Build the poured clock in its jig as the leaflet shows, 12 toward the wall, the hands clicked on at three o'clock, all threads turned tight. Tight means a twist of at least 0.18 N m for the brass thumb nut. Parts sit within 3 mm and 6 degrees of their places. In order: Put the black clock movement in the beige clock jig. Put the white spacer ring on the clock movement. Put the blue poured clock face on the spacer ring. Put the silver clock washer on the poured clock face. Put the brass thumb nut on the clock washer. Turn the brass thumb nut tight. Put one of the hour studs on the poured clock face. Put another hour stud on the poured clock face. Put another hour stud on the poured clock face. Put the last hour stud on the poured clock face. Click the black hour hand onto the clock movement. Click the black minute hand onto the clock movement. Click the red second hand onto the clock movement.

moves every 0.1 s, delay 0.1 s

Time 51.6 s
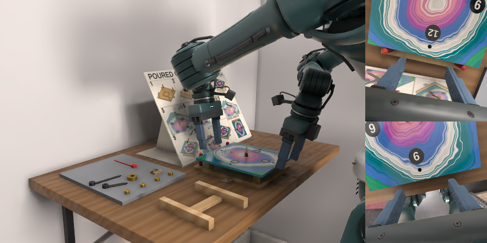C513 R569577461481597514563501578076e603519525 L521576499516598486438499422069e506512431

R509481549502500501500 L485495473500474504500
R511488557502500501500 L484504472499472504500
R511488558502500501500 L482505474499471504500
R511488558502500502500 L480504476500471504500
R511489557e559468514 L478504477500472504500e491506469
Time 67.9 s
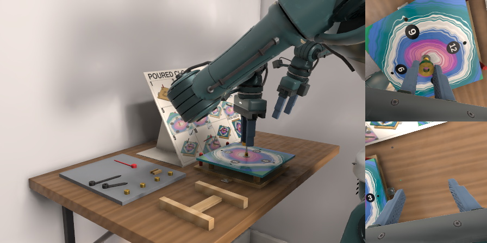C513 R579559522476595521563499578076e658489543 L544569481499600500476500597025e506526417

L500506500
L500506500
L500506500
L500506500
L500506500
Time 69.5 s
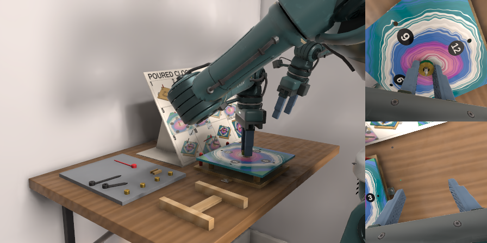C513 R579559522476595521563499578076e658489543 L544576481499600500497500600024e506526416

L500502500500555500500
L500502500500556500500
L500502500500556500500
L500502500500556500500
L500502500500556500500
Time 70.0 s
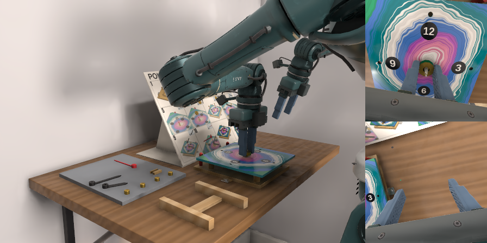C513 R579559522476595521563499578076e658489543 L544576481499600501580500560024e501518419

L500502500499556500500
L500502500499557500500
L501502500500557500500
L501502500500556500500
L501502499500556500500
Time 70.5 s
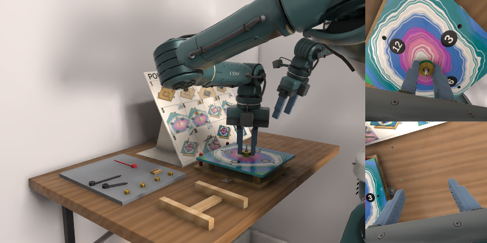C513 R579559522476595521563499578076e658489543 L544576481499600500596501474024e498510422

L501502499500556500500
L501502499499557500500
L500502499499556500500
L500502499500556500500
L500502499500556500500
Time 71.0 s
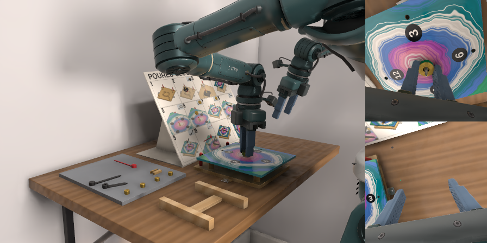C513 R579559522476595521563499578076e658489543 L544576481499600501530501404024e497503425

L500502499499556500500
L500502498499557500500
L500502498500557500500
L500502498499556500500
L500502498499555500500
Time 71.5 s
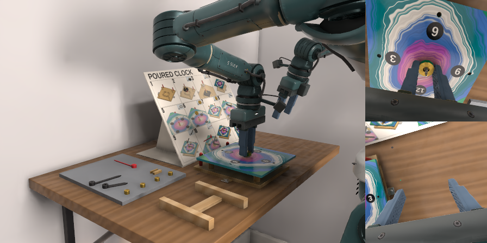C513 R579559522476595521563499578076e658489543 L544576481500600501428500431024e497497427

L500502498499549500500
L500502498499540500500
L500502498499524500500
hold
hold
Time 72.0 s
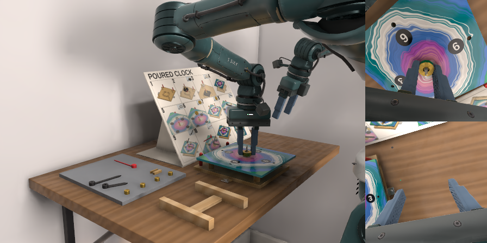C513 R579559522476595521563499578076e658489543 L544576481500600501400500499024e497493429

hold
L500500500500500500500
hold
hold
hold
L500500500500500500510
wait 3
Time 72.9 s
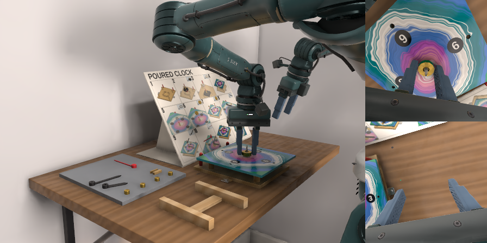C513 R579559522476595521563499578076e658489543 L544576481499600501400499500029e497493429

L500500500500495500500
L500501498499482500500
L500502498499468500500
L500502499500457500500
L499501500500450500500
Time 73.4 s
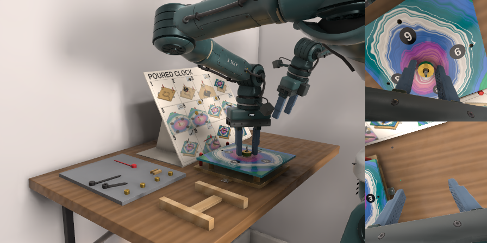C513 R579559522476595521563499578076e658489543 L544576481500600500403500476034e497495429

L499500500500448500500
L500500500500447501500
L500500500500448501500
L501500500500447500500
L500500500500447500500
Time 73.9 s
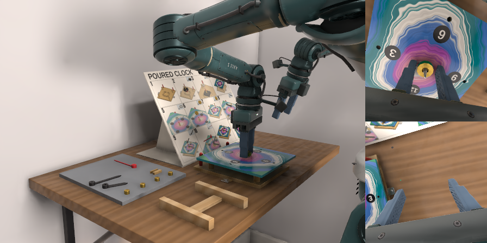C513 R579559522476595521563499578076e658489543 L544577481499600500461500408034e497500426

L500500500500447500500
L500500500500448500500
L500500500500448501500
L500500500500448501500
L500500500500447501500
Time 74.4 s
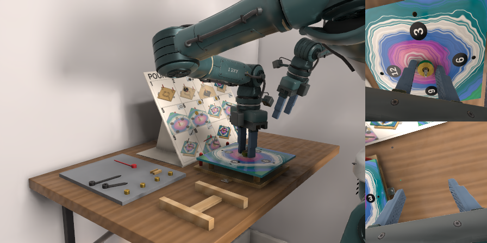C513 R579559522476595521563499578076e658489543 L544576481500600500552500415034e498506424

L500500500501447500500
L500500501501447500500
L500500500500448500500
L500500500500447500500
L500500500500447500500
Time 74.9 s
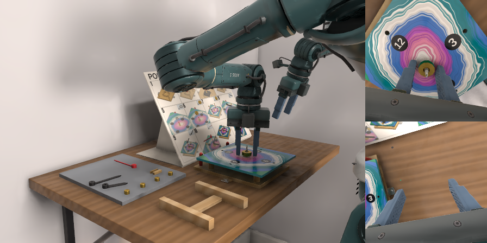C513 R579559522476595521563499578076e658489543 L544576481500600500600500493034e499513421

L500500500500447500500
L500500500500448500500
L500500500500448500500
L500500501500448500500
L501500501500450500500
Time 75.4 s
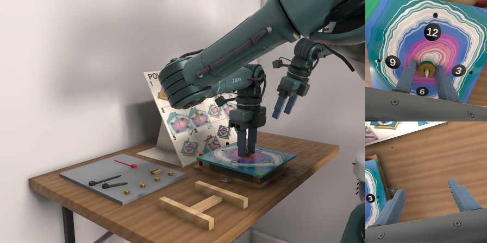C513 R579559522476595521563499578076e658489543 L544576481500600501570500571034e502521417

L500500500500456501500
L500500500500467501500
L500500500500483500500
hold
hold
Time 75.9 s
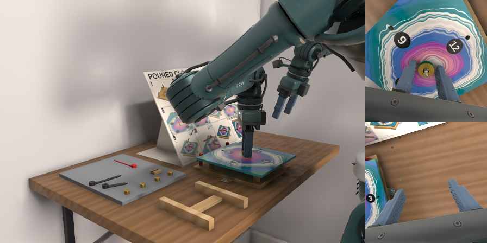C513 R579559522476595521563499578076e658489543 L544576481499600501501499600034e506526416

L501501500500500500466
hold
L500500500
hold
L500500500500506500500
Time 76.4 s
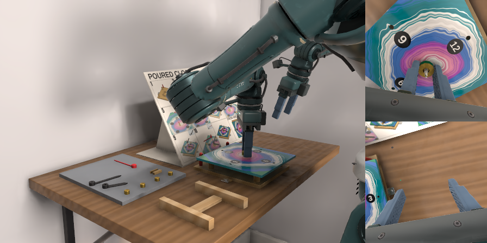C513 R579559522476595521563499578076e658489543 L544577481499600501500499600024e506526416

L500500500500519500500
L500500500500533500500
L500500500500544500500
L500500499499551500500
L500500499499553500500
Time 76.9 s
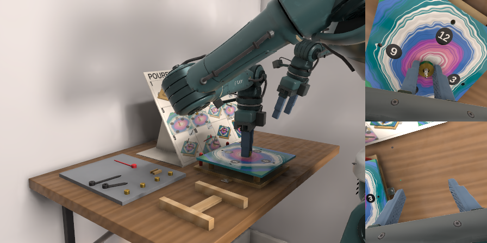C513 R579559522476595521563499578076e658489543 L544577481500600501550500586024e504523417

L500500499500553500500
L500500499500553500500
L500500499499553500500
L500500500499553500500
L500500500500553500500
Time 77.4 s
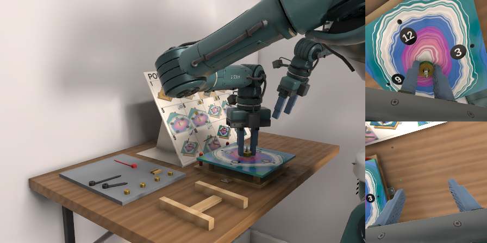C513 R579559522476595521563499578076e658489543 L544577481500600500600500508024e500515420

L500500500500553500500
L500500499500554500500
L500500499500553500500
L500500499500553500500
L500500499500553500500
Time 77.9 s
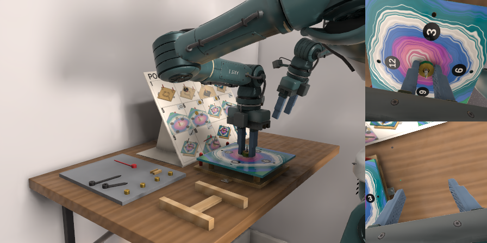C513 R579559522476595521563499578076e658489543 L544577481500600501564501423024e498508423

L500500499500553500500
L500500499499553500500
L500501499499554500500
L500501499500553500500
L500500499500553500500
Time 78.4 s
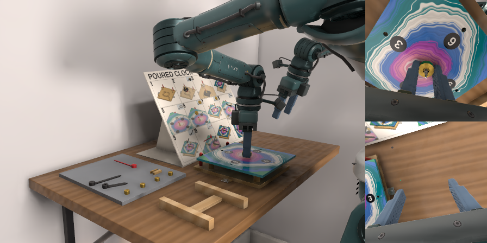C513 R579559522476595521563499578076e658489543 L544577481500600500482500402024e497501426

L500500499500554500500
L500501499499554500500
L500501499499553500500
L500501499500550500500
L500500499500544500500
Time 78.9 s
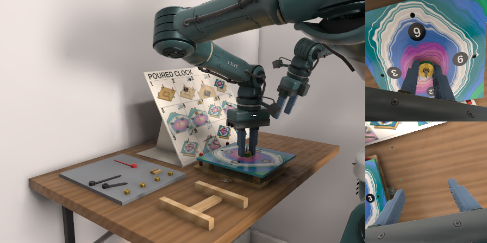C513 R579559522476595521563499578076e658489543 L544577481499600501406500467024e497496428

L500500499499533500500
L500501499499518500500
hold
hold
L500500500500500500500
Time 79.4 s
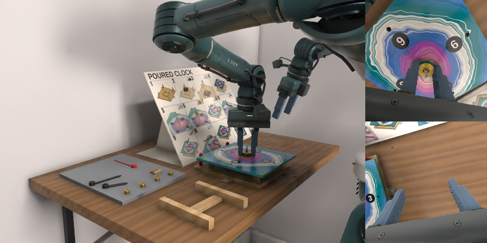C513 R579559522476595521563499578076e658489543 L544577481499600501400499506024e497493429

hold
hold
hold
L500500500500500500510
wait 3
L500500500500499500500
L500500500500490500500
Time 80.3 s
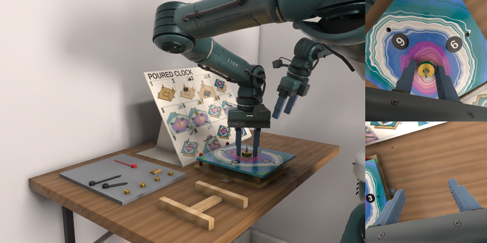C513 R579559522476595521563499578076e658489543 L544577481499600501400499506034e497493429

L500500499500477500500
L499500499500463500500
L500500500500454500500
L500500500500449500500
L500500500500448500500
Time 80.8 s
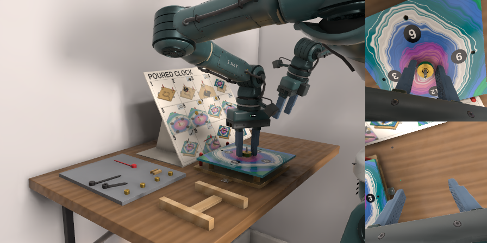C513 R579559522476595521563499578076e658489543 L544577481499600500409499459034e497496428

L500501500500447500500
L500500500500448500500
L500500500500448500500
L500500500500448500500
L500500500500447500500
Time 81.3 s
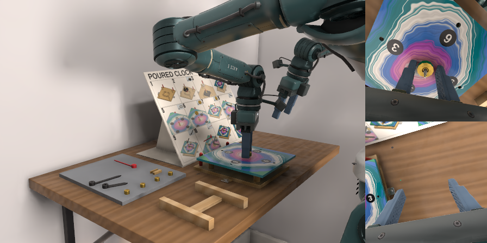C513 R579559522476595521563499578076e658489543 L544577481500600500480500402034e497502425

L500500500500447501500
L500500500500447501500
L500500501500447500500
L500500501500448500500
L500500500500448500500
